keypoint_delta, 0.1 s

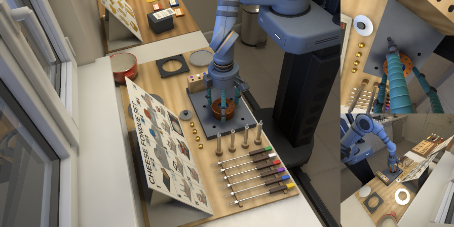R 97 798 746, 0 100 0, 11 0 99, 101. Base. Camera 1662, -10 73 68, 99 13 0

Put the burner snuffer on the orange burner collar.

R500490500
